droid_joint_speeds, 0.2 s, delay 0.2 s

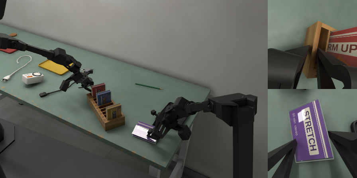R joints 40 23 109 41 27 96, 386 -112 835, 13 50 -85, 99 -3 13, 60. L joints 16 27 100 44 43 130, 502 241 850, 15 -54 -83, -60 -71 36, 13. Camera -352 -336 1603, 75 32 -58, 40 -92 2

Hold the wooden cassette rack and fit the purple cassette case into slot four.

[0.29, -0.17, 0.39, 0.04, -0.88, -0.13, 0.19, 0.00, 0.00, 0.00, 0.00, 0.00, 0.00, 0.95]
